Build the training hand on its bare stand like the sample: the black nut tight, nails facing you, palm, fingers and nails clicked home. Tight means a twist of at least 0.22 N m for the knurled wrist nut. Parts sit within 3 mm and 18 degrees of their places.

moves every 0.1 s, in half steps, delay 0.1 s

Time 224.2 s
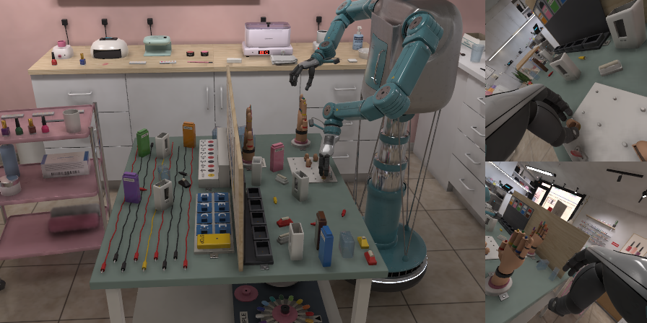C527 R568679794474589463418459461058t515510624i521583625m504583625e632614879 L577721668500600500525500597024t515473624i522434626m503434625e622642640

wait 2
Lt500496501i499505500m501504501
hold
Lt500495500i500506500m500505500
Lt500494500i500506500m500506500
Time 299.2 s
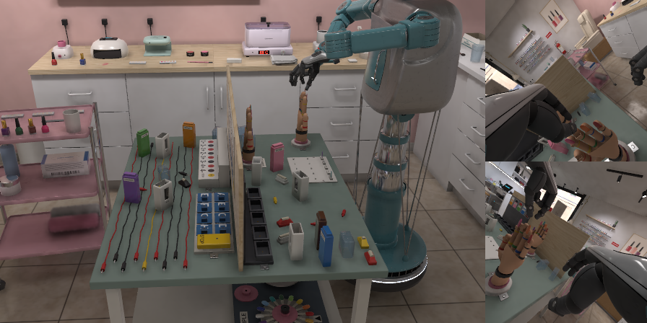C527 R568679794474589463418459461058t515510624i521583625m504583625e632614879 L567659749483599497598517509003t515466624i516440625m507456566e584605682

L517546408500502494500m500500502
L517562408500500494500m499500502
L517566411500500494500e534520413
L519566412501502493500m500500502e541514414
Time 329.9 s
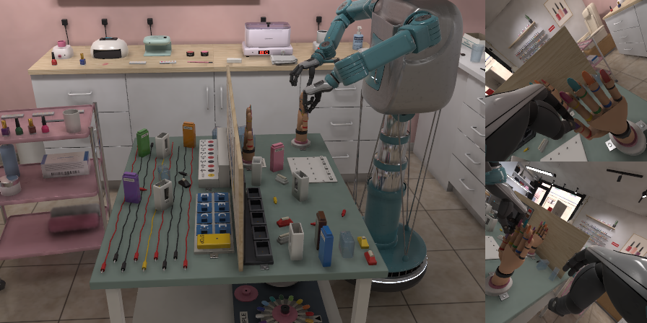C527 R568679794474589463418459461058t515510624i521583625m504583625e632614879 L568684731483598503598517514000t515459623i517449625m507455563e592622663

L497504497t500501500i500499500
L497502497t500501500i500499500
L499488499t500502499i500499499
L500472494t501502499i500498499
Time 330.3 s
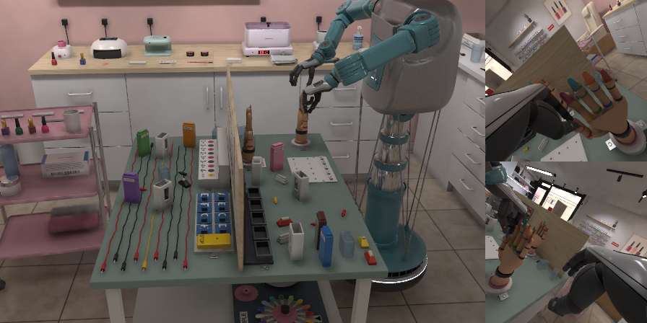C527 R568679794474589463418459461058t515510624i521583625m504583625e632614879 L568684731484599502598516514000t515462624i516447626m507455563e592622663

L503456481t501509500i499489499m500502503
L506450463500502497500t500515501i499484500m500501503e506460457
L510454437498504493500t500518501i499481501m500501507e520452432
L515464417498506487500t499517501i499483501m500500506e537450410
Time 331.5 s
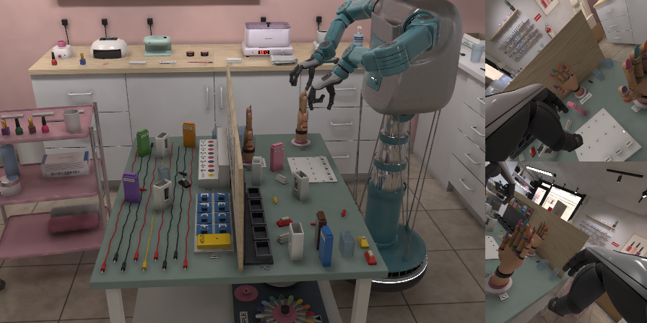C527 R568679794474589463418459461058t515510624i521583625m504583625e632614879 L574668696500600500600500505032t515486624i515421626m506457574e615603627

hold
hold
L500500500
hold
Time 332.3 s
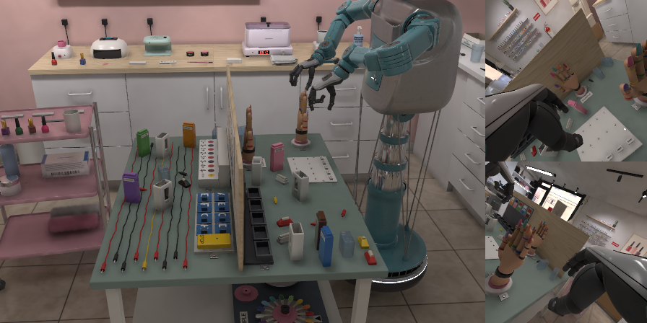C527 R568679794474589463418459461058t515510624i521583625m504583625e632614879 L575668695501600499600500505032t515486624i515421626m506457574e616602627

done
